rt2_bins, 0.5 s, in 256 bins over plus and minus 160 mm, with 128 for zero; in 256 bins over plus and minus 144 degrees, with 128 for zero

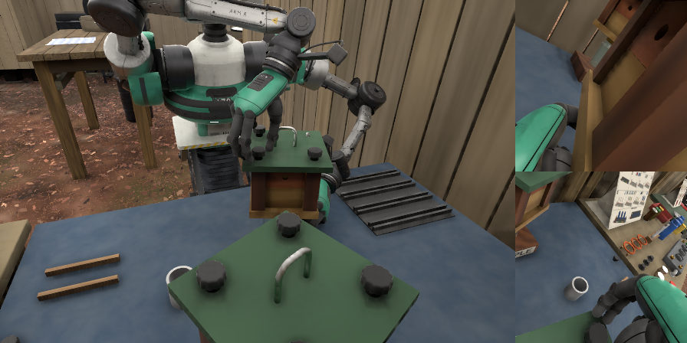R 504 -11 252, 0 0 -100, 39 -92 0, 41, tips 13 19 125, 24 75 126, 7 75 125, -10 40 60, -22 40 55. L 474 63 58, -1 -95 -30, -100 1 0, 78, tips 15 2 124, 24 -91 126, 6 -91 126, -10 -43 56, -22 -42 51. Base. Camera 994 -168 513, -82 26 -51, 30 95 0

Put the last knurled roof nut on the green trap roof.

0 130 116 160 128 128 129 138 129 127 128 128 129 128 127 129 128 128 128 130 128 128 130 128 128 128 128 128 128 86 128 128 128 128 128 128 128 128 128 128 128 128 128 128 128 128 128 128
